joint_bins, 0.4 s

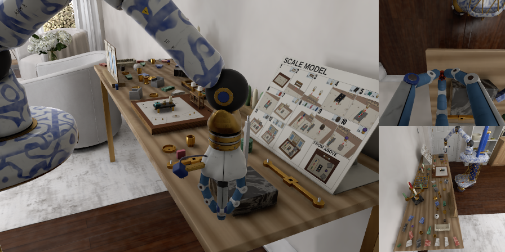R joints 43 52 3 84 -4 44 -98, 470 -354 823, 0 -1 -100, 49 87 0, 11, tips 0 -13 146, 12 7 146, -12 7 147. Torso joints 538. Base. Camera 212 -793 1231, 36 84 -40, 92 -39 0

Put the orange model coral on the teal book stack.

107 96 125 175 133 114 162 0 128 128 128 128 128 128 128 128 128 128 128 128 128
